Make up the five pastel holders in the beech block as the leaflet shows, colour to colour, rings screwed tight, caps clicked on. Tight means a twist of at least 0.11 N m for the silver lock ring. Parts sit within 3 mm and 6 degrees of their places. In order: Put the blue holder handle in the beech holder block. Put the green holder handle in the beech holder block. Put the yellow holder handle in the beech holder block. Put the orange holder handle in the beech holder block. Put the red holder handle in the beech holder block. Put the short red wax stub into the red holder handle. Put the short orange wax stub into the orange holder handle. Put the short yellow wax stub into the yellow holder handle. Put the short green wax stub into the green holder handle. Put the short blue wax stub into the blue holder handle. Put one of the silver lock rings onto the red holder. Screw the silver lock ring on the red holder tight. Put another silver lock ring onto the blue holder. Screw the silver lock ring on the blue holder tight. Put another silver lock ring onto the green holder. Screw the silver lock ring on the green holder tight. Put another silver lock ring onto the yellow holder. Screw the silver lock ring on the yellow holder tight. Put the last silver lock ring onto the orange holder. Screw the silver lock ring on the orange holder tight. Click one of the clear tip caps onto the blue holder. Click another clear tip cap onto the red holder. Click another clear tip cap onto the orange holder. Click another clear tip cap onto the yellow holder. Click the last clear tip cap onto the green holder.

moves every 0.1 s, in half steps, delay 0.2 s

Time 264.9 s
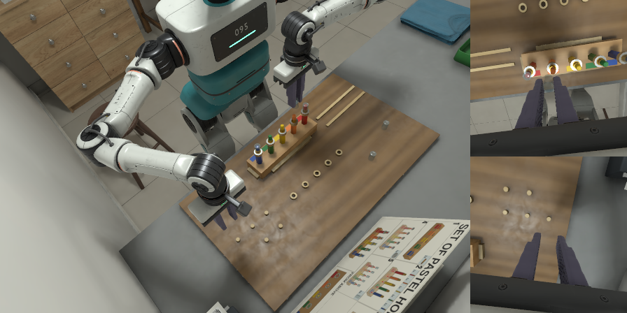C557 R464706324500600500426500433028e397650355 L516698413500600502425501434018e574639459

L500512500
L500508500
L500506500
hold
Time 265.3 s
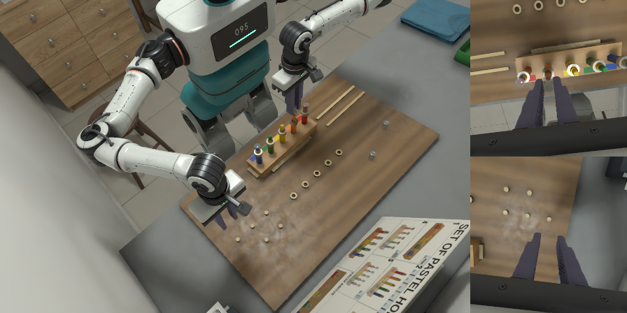C557 R464706324500600500426500433028e397650355 L515703411500600500425500434018e574641458

hold
hold
L500502500
L500504502500500498500e500492502
L500506502496500494500
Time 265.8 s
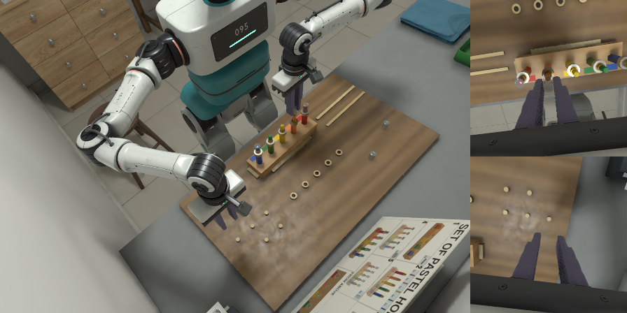C557 R464706324500600500426500433028e397650355 L515704411500600500425500434018e574642458

L498506502489500491500
L498508502487500489500
L498508500489500491500
L498510500
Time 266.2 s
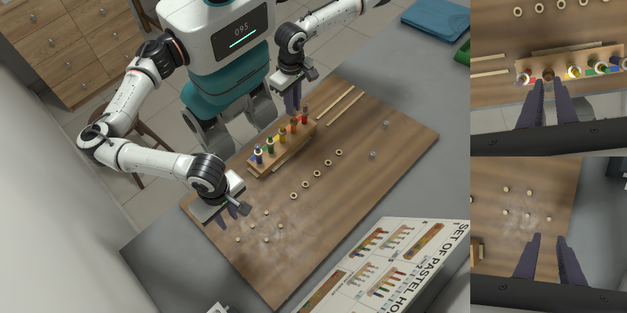C557 R464706324500600500426500433028e397650355 L515705412505600495425500434018e574640458

L500512502
L500512502
L500510500
L498510500
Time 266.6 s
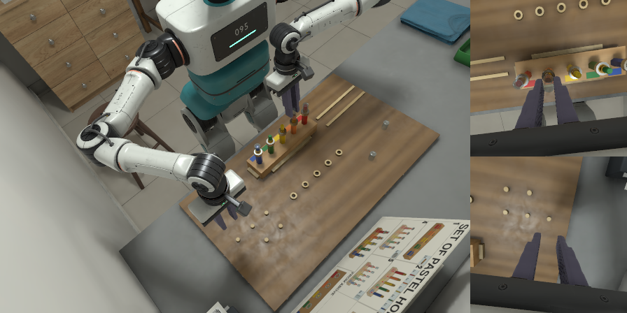C557 R464706324500600500426500433028e397650355 L515708412508599491425500434018e573640458

L500512500
L500510500504500504500
L502504498511500511500
L504502498515500515500
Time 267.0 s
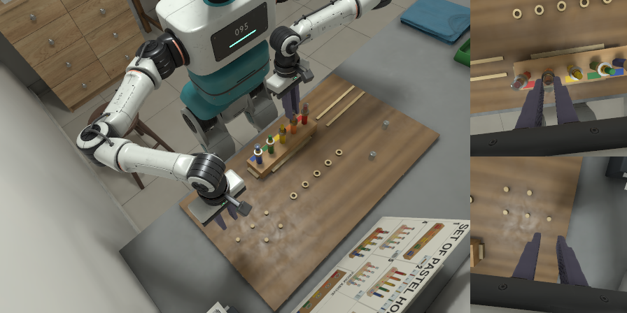C557 R464706324500600500426500433028e397650355 L515710412507599492425500434018e573641457

L504502498517500515500
L502502496517500515500
L502504496513500511500
L502508498
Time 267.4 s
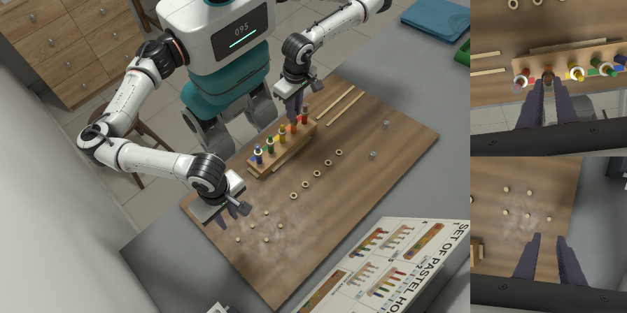C557 R464706324500600500426500433028e397650355 L515711411495600505425500434018e575646458

L500508500
L500510500
L500514500
L502516502
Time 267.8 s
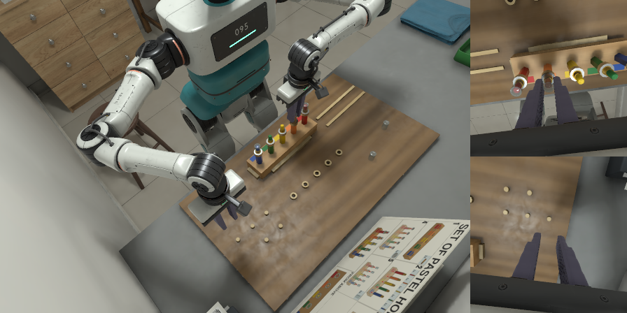C557 R464706324500600500426500433028e397650355 L516712411493599508425500434018e575647457

hold
hold
L500508500
L500502500500500500510
hold
